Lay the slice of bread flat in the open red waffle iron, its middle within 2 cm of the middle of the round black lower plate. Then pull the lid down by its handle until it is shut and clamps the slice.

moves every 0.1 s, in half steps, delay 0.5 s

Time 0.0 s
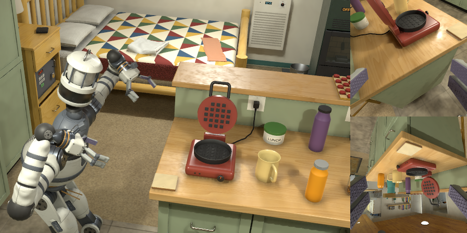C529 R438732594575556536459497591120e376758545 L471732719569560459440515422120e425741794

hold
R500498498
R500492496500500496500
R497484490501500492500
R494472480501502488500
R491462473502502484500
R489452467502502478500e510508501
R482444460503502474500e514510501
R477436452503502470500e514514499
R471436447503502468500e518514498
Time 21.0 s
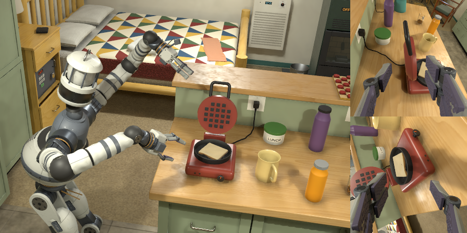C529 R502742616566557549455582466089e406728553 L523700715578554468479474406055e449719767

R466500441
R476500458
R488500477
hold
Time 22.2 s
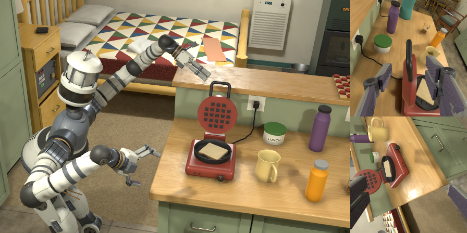C529 R482741584566557549454582465120e388744546 L538702712580552470485469406055e454719760

L519512492
hold
hold
L500500502500500500478
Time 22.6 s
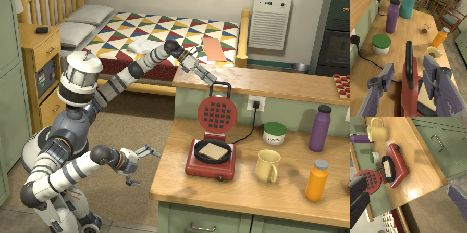C529 R482741584566557549454582465120e388744546 L546707709580552470485469406034e458721756

hold
hold
hold
hold
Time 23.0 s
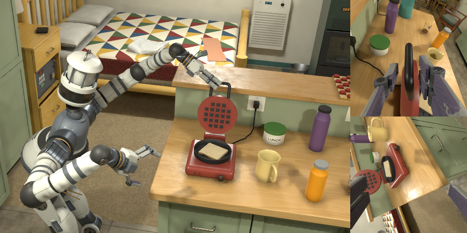C529 R482741584566557549454582465120e388744546 L550709707580552470485469406034e459721754

hold
L500500500
L499496490506500495500
L495492474513498493500e503496486
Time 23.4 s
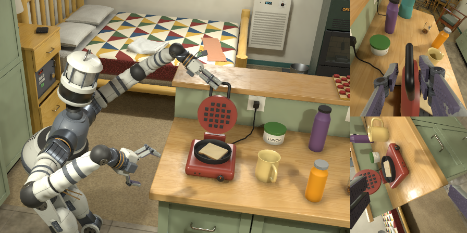C529 R482741584566557549454582465120e388744546 L550710708580552470485469406025e459721754

L493488452521498488500e505490473
L492486437527500485500
L489488429532500483500
L489492427534500483500
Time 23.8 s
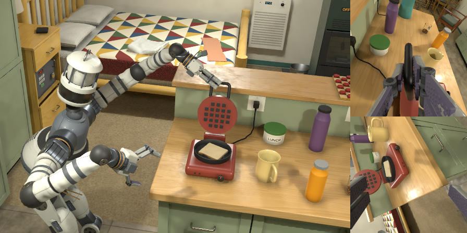C529 R482741584566557549454582465120e388744546 L550709707580552471486469406014e459721754

L489498425534502483500
L489502425532502483500
L489506427532502481500
L489510427534504483500
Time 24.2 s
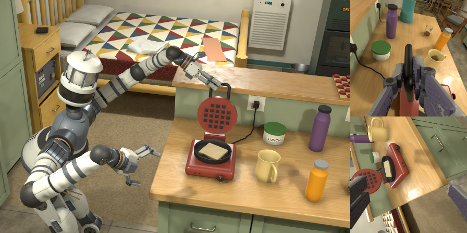C529 R482741584566557549454582465120e388744546 L548707697585549480485485402014e460718747

L489514429534504483500
L489520429532506483500
L491526431532506483500
L491528433533506485500
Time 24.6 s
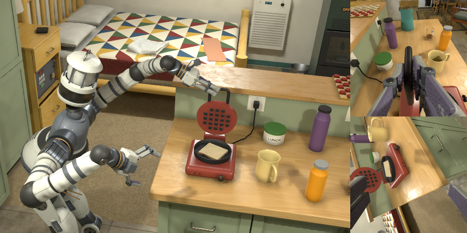C529 R482741584566557549454582465120e388744546 L545707680592539492486514402014e460714736

L489534433535508485500
L490536437533508485500
L490542439533508485500
L492546442533510487500
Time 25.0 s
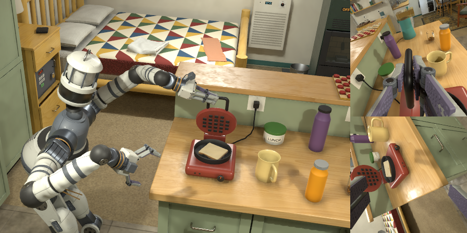C529 R482741584566557549454582465120e388744546 L543710667596529497486536408014e461713726

L492550444535510486500
L493552448533510487500
L493556450533510489500
L493558454535512488500
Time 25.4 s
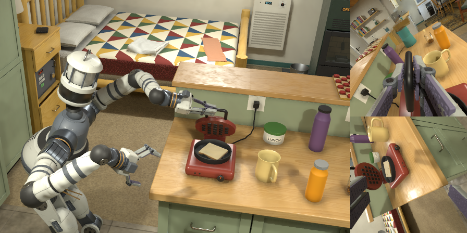C529 R482741584566557549454582465120e388744546 L541718654598518499488558419014e461715716

L494560458533512489500
L494564462533512491500
L495568466535508492500
L495570472536504494500
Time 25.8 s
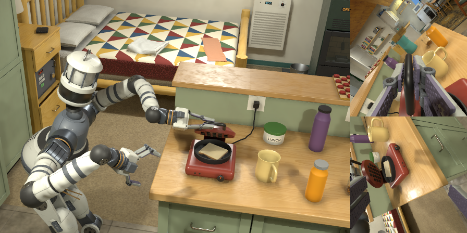C529 R482741584566557549454582465120e388744546 L540728642600508495491577437014e461719708

L496570478536502496500
L496568482534502497500
L499556488528500497500
L499542494520500500500
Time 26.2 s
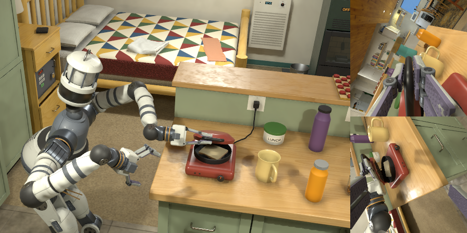C529 R482741584566557549454582465120e388744546 L538741634599502489494591458014e462724701

L500528496514500501500
L500518498510500501500
L500510500506500501500
L500508500504500502500
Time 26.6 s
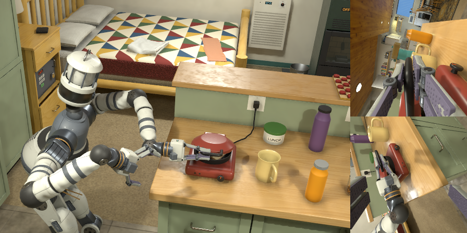C529 R482741584566557549454582465120e388744546 L538756629599500488498598481014e462730695

L500506500504500502500
L500504500504500502500
L500504500504500502500
L500506500504500500526
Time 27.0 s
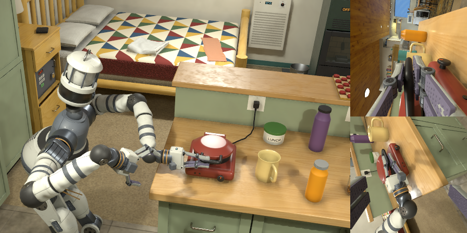C529 R482741584566557549454582465120e388744546 L538761628599500488499600490014e462732693

hold
hold
hold
hold
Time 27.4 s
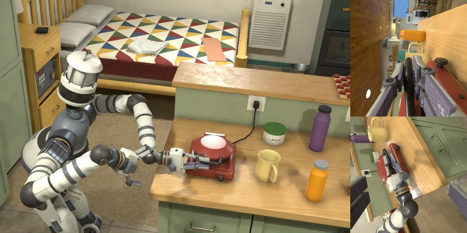C529 R482741584566557549454582465120e388744546 L538763628599500488499600492014e462733693

hold
hold
hold
L484500502
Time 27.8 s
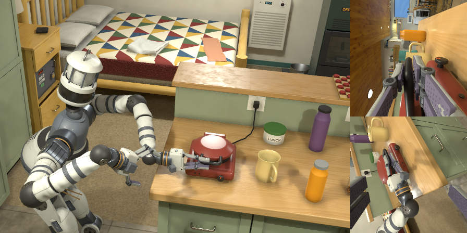C529 R482741584566557549454582465120e388744546 L538763628599499488500600494027e462733693

L468498503
L448494507
L433488513500500502500
L424480520503506508500
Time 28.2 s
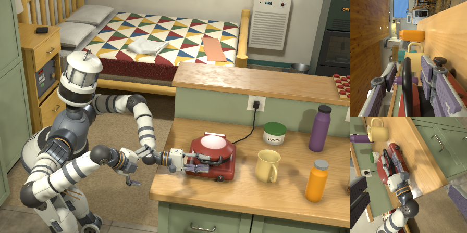C529 R482741584566557549454582465120e388744546 L538763628599500488499600494040e462733693

L424472526505512514521
L431462533510518519500
L437454538512522523540
L446448546513526525540
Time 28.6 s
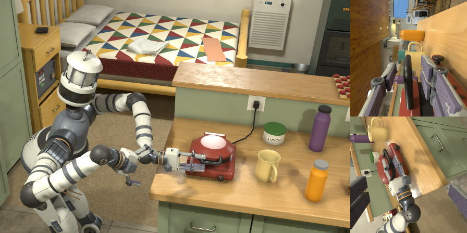C529 R482741584566557549454582465120e388744546 L530763629599500487499600494040e461728695

L455444551513526525540e476450627
R500500500 L463442556513526525540e483476636
L470442559513526525540e487500636
L476444559513526525527e486512622
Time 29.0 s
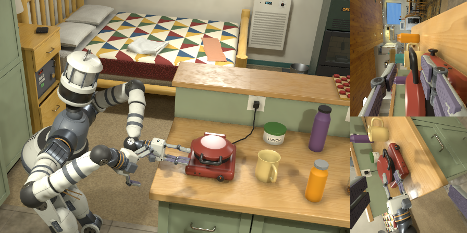C529 R482741584566557549454582465120e388744546 L514756635597512477488599500040e458713710

L481452554512524521500e488522602
L488462541508520515500e493526573
L493476529505514512500e496520543
L496486517
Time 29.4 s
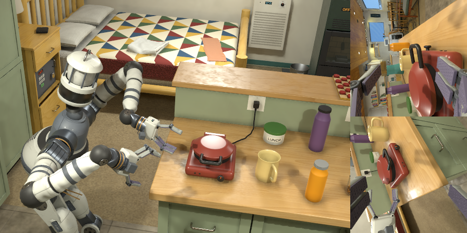C529 R482741584566557549454582465120e388744546 L505745646587531462472595513096e454707737

hold
hold
hold
hold
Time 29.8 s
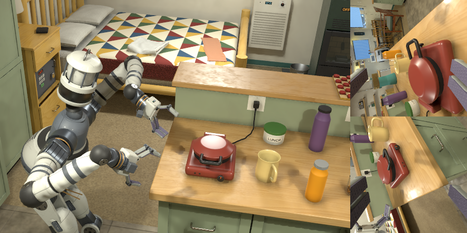C529 R482741584565557549454582465120e388744546 L501736657575545452462589525120e453711753

hold
hold
hold
hold
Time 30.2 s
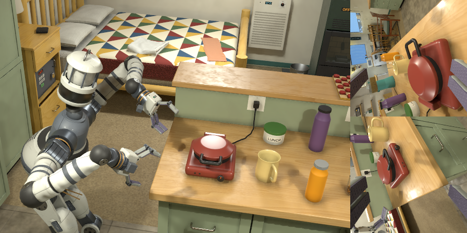C529 R482741584566557549454582465120e388744546 L501734658574546451461589526120e452712754

hold
hold
hold
hold
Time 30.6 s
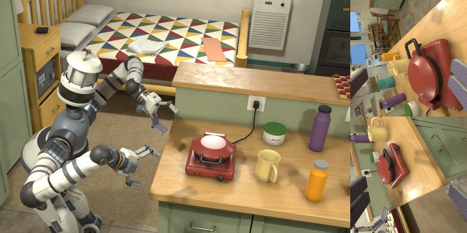C529 R482741584566557549454582465120e388744546 L501734658574546451461589526120e452712754

hold
hold
hold
hold
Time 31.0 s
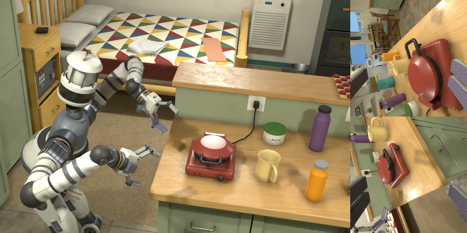C529 R482741584566557549454582465120e388744546 L501734658574546451461589526120e452712754

done
